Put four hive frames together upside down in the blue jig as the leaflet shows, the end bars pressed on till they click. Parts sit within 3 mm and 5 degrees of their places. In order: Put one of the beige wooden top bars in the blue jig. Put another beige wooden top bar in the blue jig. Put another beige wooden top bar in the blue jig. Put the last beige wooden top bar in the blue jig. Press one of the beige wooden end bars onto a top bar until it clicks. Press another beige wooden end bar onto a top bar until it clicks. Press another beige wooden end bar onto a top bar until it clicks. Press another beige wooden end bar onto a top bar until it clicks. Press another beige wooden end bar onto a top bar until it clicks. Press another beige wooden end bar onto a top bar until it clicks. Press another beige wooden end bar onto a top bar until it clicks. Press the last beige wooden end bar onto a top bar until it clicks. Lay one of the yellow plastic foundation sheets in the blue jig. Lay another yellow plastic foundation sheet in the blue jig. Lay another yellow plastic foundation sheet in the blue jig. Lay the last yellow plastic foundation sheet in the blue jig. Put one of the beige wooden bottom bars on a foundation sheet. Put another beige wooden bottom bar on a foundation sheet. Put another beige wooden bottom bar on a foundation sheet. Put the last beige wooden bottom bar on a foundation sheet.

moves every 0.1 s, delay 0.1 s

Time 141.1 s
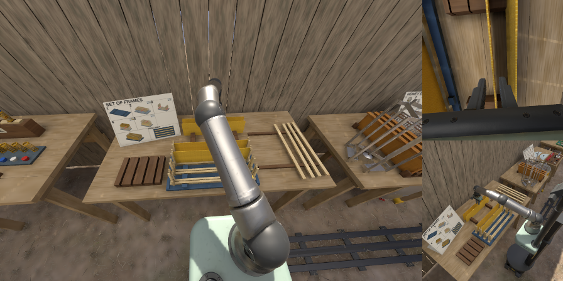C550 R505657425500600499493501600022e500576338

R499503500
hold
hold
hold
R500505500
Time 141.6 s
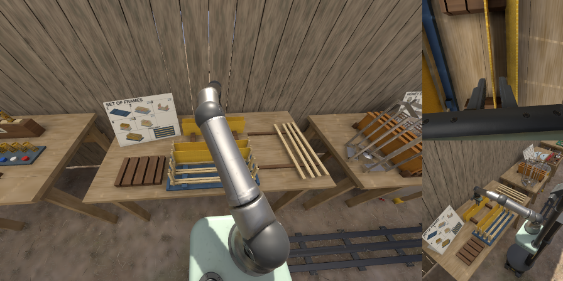C550 R505659426500600500493500600022e500577339

R501512500
R501521500
R500525500
R500522500
R500515500
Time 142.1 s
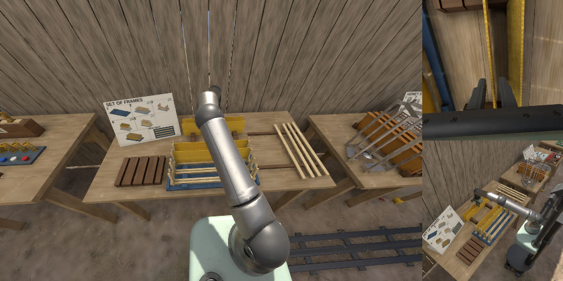C550 R505667426500600500493500600022e499580340

R500507499
hold
R500500500
R500500501500500500478
hold
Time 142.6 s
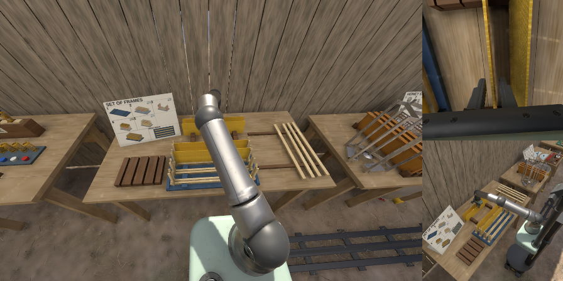C550 R505672426500600500493500600022e499582341

hold
hold
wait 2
R500494500
R500485500
R500470499
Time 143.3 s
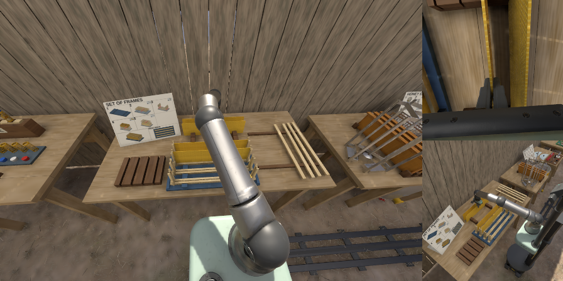C550 R505670426500600500493500600003e499581340

R499458496
R499451491e497473485
R500449485
R500449481
R500450479
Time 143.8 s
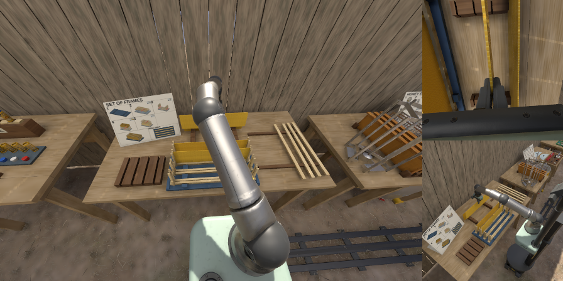C550 R505649422500600500493500600003e499569334

R498455472
R498461464
R498470456
R499479451e497465455
R498488447e499467453
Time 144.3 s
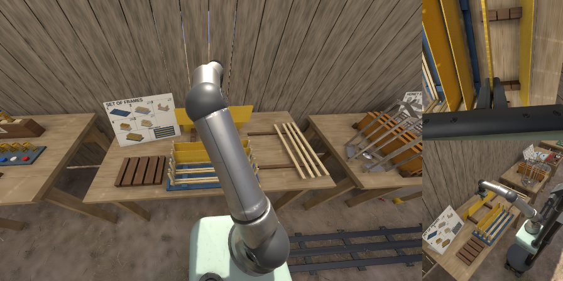C550 R504626404500600501493499600003e498548316

R498494445e504469453
R499498445
R498500445
R498503445
R498507446
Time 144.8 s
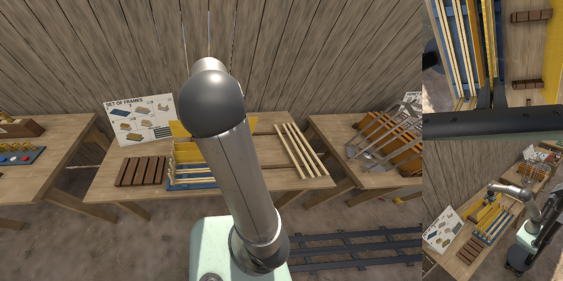C550 R503622372500600501493499600003e505529285

R498515450
R498523456
R499528473
R500528488
R499519497
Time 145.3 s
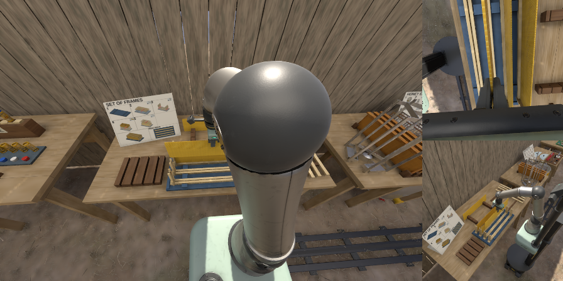C550 R503632351500600500493500600003e513524276

R500508500
hold
hold
hold
R499502500
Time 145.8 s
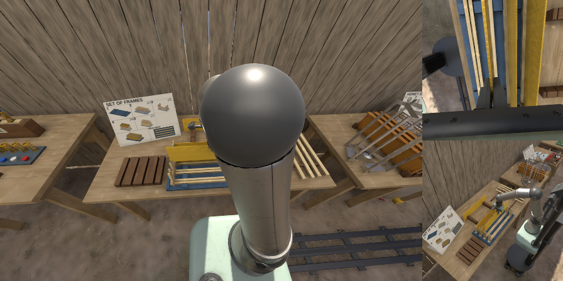C550 R503637350500600500493500600003e511525277

R499505500
R500507500
R501507500
R500506500
R499505500
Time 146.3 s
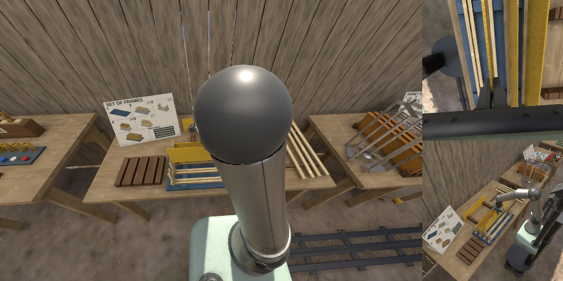C550 R503641350500600500493500600003e508526279

hold
hold
hold
R500505500
R500512500
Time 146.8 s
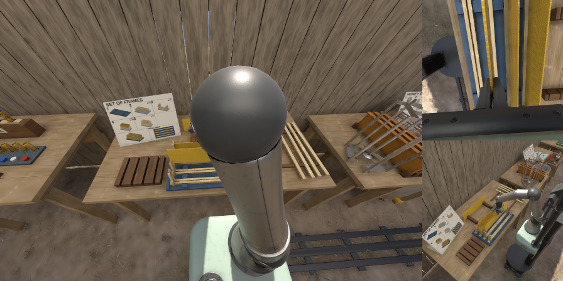C550 R502642350500600500493500600003e508526279

R501520500
R501527500
R500530500e481512517
R500530500
R500528499
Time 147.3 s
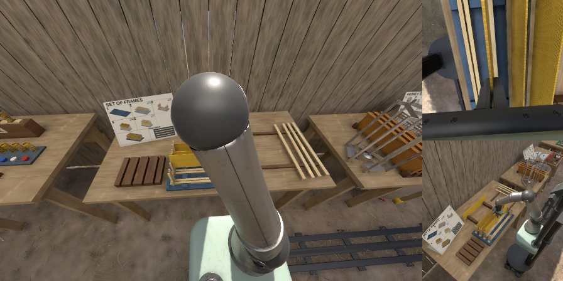C550 R503655350500600500493500600003e501531286

R500525500
R500518500
R500512500
R500508500
R500507500
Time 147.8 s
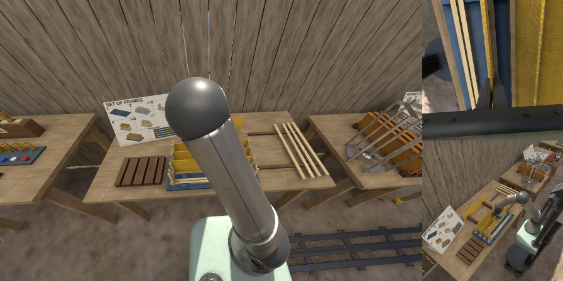C550 R503667350500600500493500600003e496536295

R500504500
hold
hold
R500501500500500500513
hold
hold
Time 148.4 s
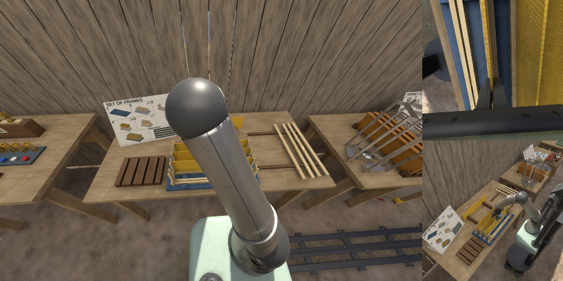C550 R503668350500600500493500600011e495537295

hold
hold
hold
R500493500
R500484500
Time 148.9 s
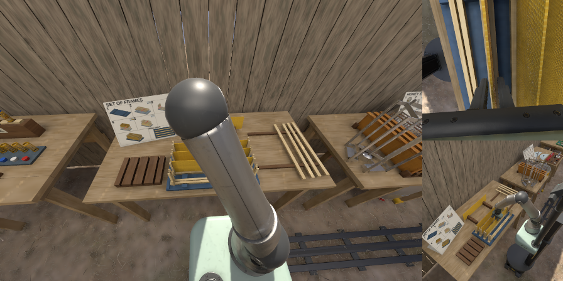C550 R503668350500600500493500600016e495537295

R500471501
R500461504
R500456514
R501458525
R501468539
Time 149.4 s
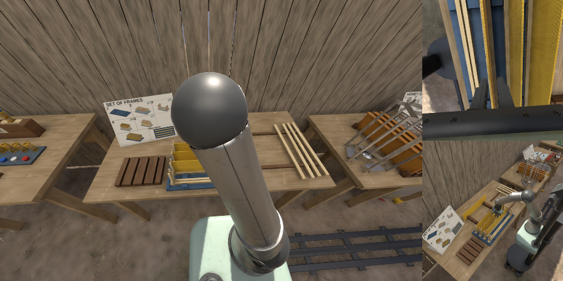C550 R502651353500600500493500600016e501531286

R501480548500500500503
R501491553
R501496554
R502499555e487528540
R502501555
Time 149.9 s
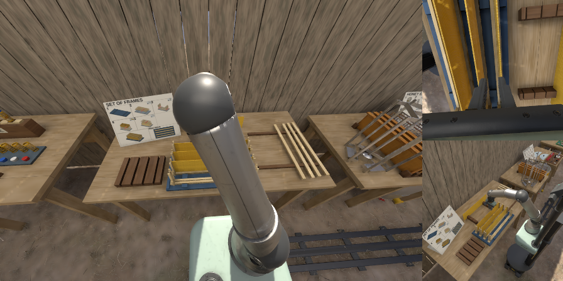C550 R503640381500600500493500600019e496541304

R501501555
R501500555501500500503
R501501555
R501502555
R502506555
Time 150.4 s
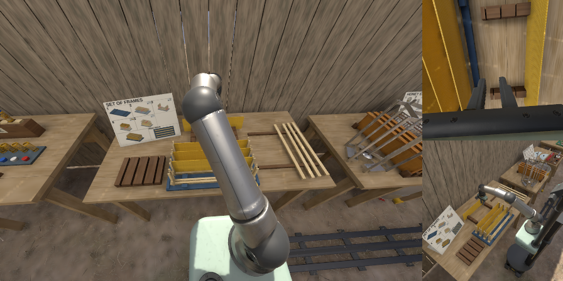C550 R504640408501600500493500600022e496556322

R501513552
R501525545
R501534537
R500535523
R500531511
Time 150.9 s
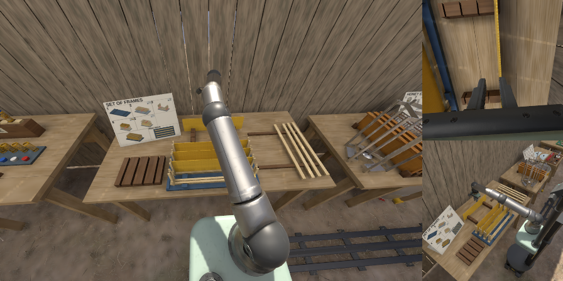C550 R504650434501600500493500600022e507583344

R499519503
R500509501
hold
hold
hold
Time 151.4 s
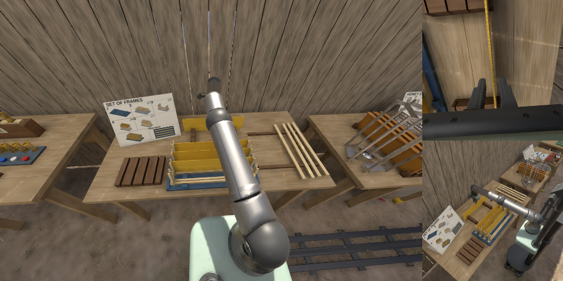C550 R504659437500600500493500600022e508590347

R499506500
R500513500
R500521500
R500525500
R500523500
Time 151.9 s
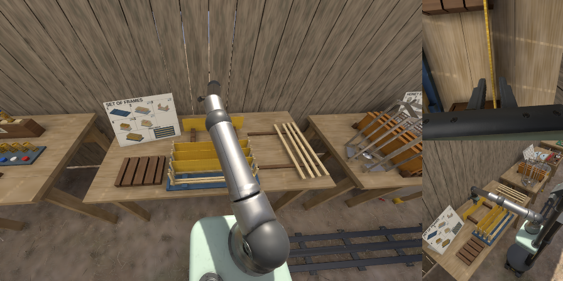C550 R504666437500600500493500600022e507592347

R500515500
R500508500
hold
hold
R500499500500500500478
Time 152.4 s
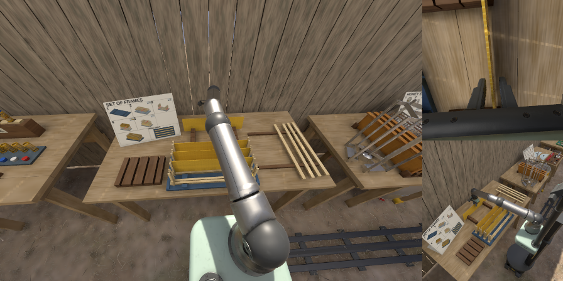C550 R504672437500600500493500600022e507595348

hold
hold
hold
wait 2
R500493500
R500485500
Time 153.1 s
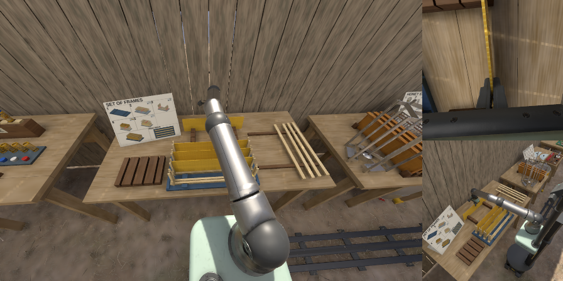C550 R504671437500600500493500600003e507595348

R500472500
R500460500
R500451500
R500448499
R500447496e504484497
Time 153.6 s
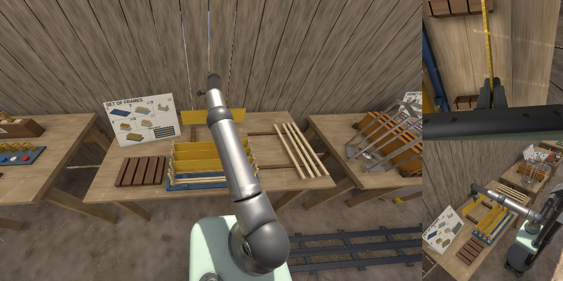C550 R504649437500600501493499600003e510586346

R500448491e499478492
R500453480
R500459469
R499469459
R499480452
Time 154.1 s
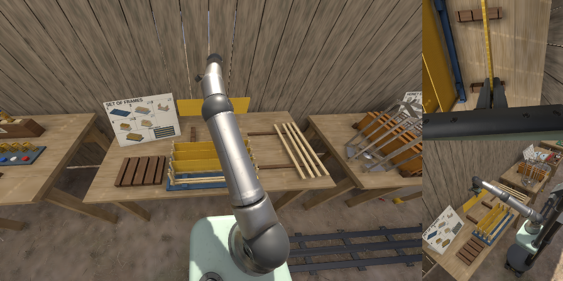C550 R504626426500600501493499600003e506570338

R500490448
R500496446
R500500446e492465454
R500500445
R499500446
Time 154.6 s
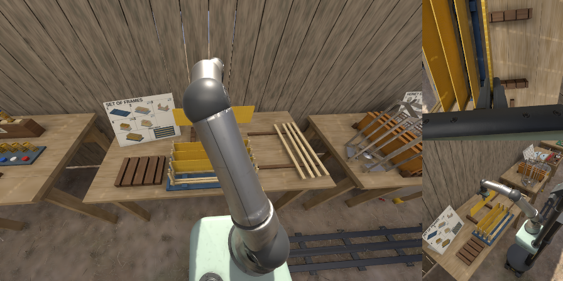C550 R504622394500600501493499600003e499541306

R500500446
R500500446
R499500446
R500500447
R500500447
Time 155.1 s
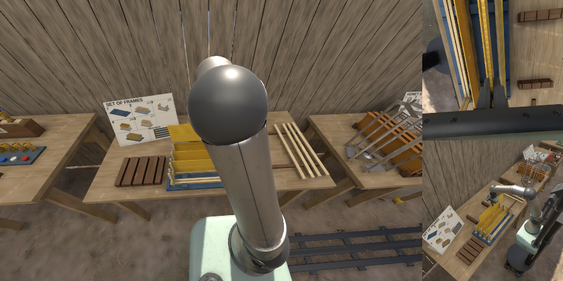C550 R504623367500600501493499600003e506529286

R499502447
R499506447
R500515452
R500524459499500500500
R499528475
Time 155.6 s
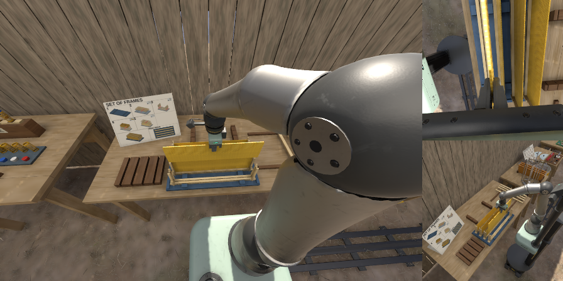C550 R504628340500600501493499600003e530520269

R499526489
R500517497
R500507500
R501502500
hold
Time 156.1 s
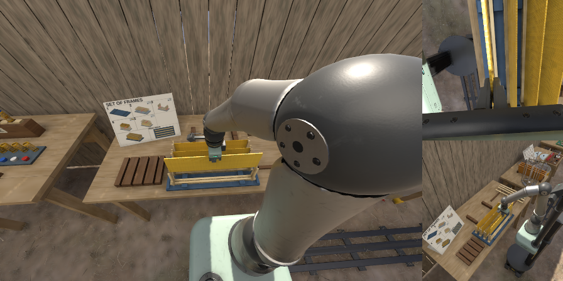C550 R504637335500600500493500600003e528521269

hold
R500503501
R500506501
R500507500
R500507499
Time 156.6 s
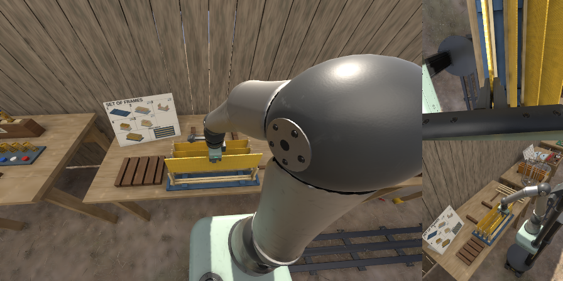C550 R504639335500600500493500600003e526521270

R500506500
R499505500e490501501
hold
hold
hold
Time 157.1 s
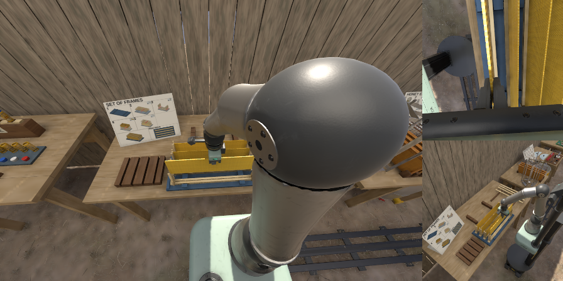C550 R504642335500600500493500600003e521522271

hold
R500505500
R500511500
R500520500
R500527500
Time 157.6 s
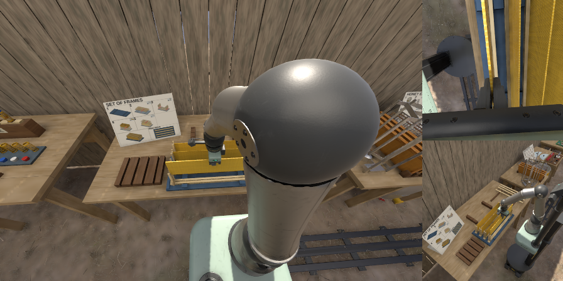C550 R504645335500600500493500600003e519522272

R500531501
R501531500
R501528500
R500525500
R500518500
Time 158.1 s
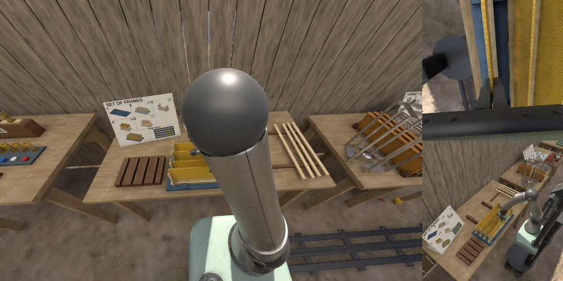C550 R504662335500600500493500600003e505528282

R500512500
R500508499
R500506500
R500503500
hold
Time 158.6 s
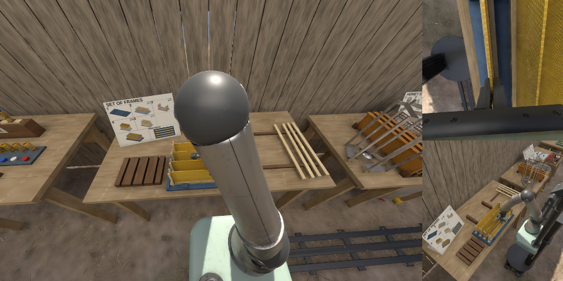C550 R504668335500600500493500600003e501531288

hold
R500501500500500500513
hold
hold
hold
hold
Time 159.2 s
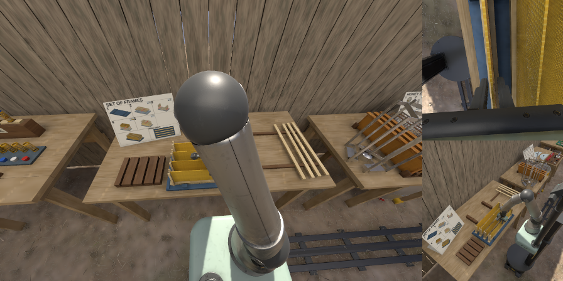C550 R504668335500600500493500600016e501531288

hold
R500493500
R500484500
R501470500
R503459501
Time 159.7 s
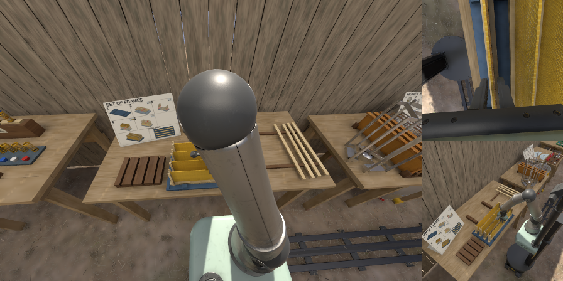C550 R504663335500600500493500600016e503530286

R510454505500499500500
R520455510500497499504
R531464515500491499500
R539475518500485500500
R546486522499483500500
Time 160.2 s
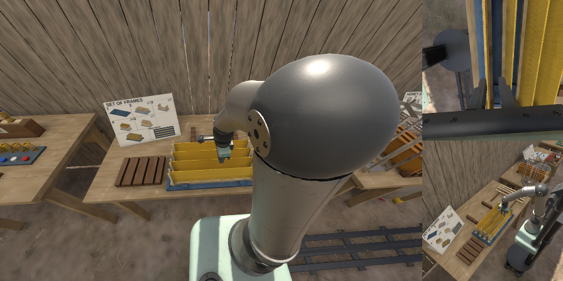C550 R514641340500600501483499598020e522522273

R549493523500483499504
R550498524500484499500
R551499523500484500503e489508527
R551500524500484500500
R550500524500484499500
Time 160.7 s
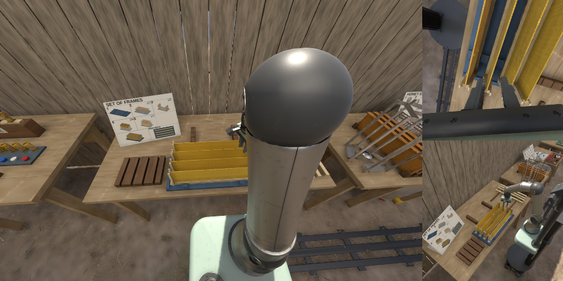C550 R542638352500600500453500588027e522523282

R550501524500484499500
R550501523500484500504
R550500523501484500500
R550500523501484500503
R550502524500484500500
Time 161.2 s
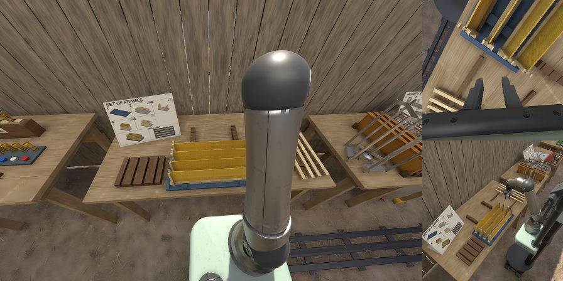C550 R569638366500600500429500570034e525530301

R550505524500483499500
R549511523501483499500
R547517521501483500500e528524533
R545524521500482500500
R542530520500482499503
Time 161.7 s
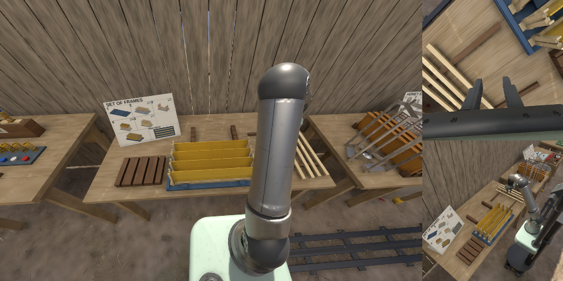C550 R596644378500600500410500544034e539541320

R538535518501483500500
R535539517501484500500
R533542516501484499500
R531543515501484499500
R530543514500484500500
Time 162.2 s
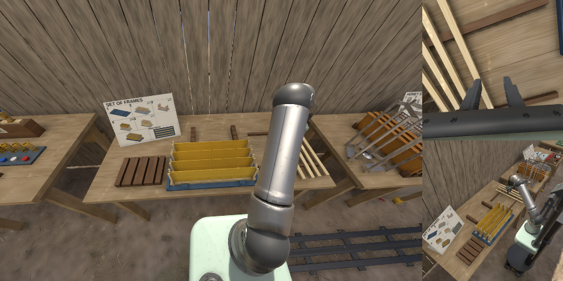C550 R616665388500600500401500513037e557559334

R529542514500485500500
R522537511501488499500
R514529508501492499500e513527508
R506517505e505516505
R502508502e501506502
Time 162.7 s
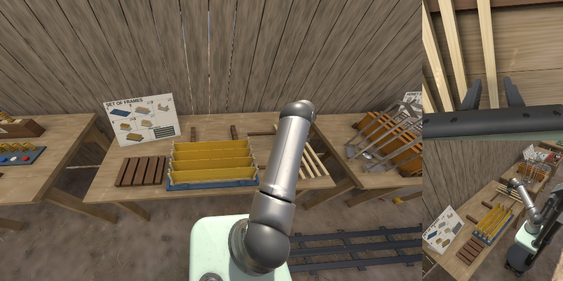C550 R628684394500600499400499491037e572578340

R501502500
hold
hold
hold
R499503500
R499508500
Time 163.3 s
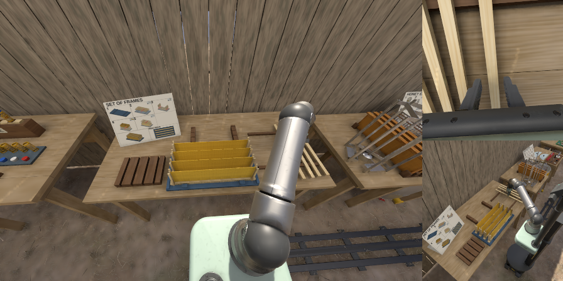C550 R629685394500600500400500491037e572580341

R499515500
R499518500
R499516500
R500510500
R500505500
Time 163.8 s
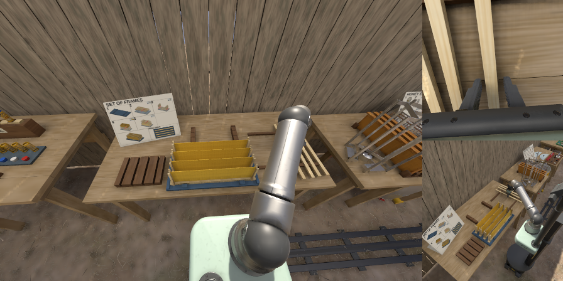C550 R628693394500600500400500491037e573584342

hold
hold
R500500500500499500463
hold
hold
hold
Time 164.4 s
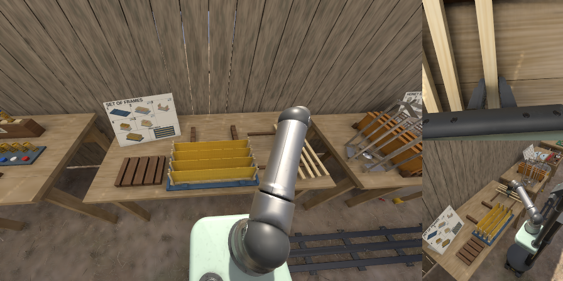C550 R628694394500600500400500490019e573585342

hold
hold
R500493500
R499484500500501500500
R494471499500506500500
R488460498500511500500
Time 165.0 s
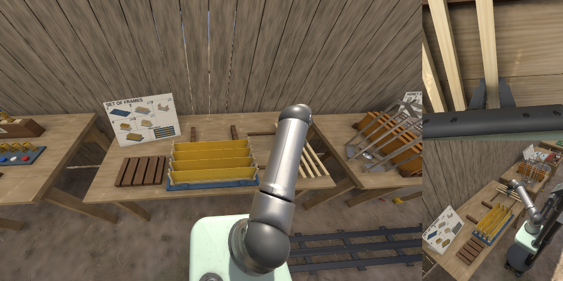C550 R628689394500600500400500492018e573583342

R484451498500514500500
R481449498500516500500e474468493
R476453498499518501500
R470458497499519501500
R463466496499519500500
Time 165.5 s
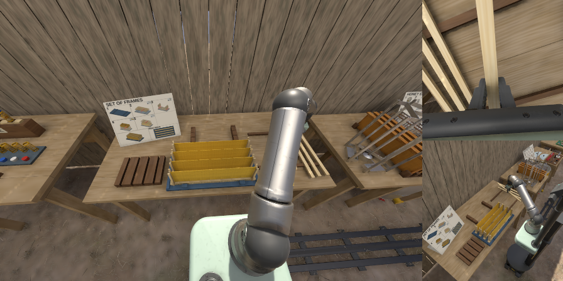C550 R617663392500600500403500522018e560565337

R455474496500518500500
R449484495500517500500
R447491494499517500500
R445496495499516500500e461486490
R445499495500516500500e462489489
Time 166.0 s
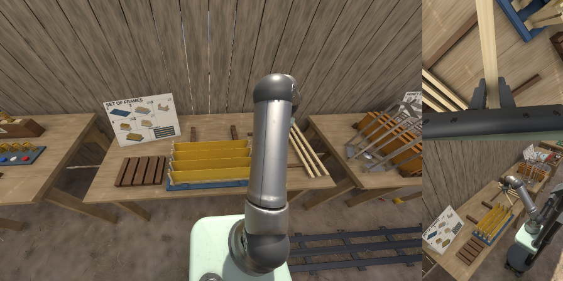C550 R591653389500600500416500554018e541551330

R445500494500516501500e464490487
R445500494500516501500
R444500495499516500500
R444500494499516500500
R445500494500515500500
